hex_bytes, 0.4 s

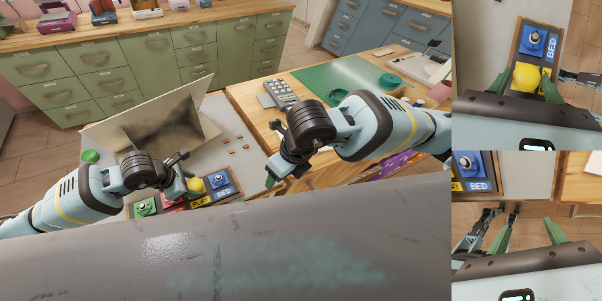R 151 434 220, -1 100 0, 82 1 58, 70. L -105 525 240, 47 86 21, 40 1 -91, 63. Base. Head -9 54. Camera 599, 0 81 59, 100 0 0

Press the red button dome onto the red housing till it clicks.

8008008008008008005DD8797DF6E08008008006DB800800800800800
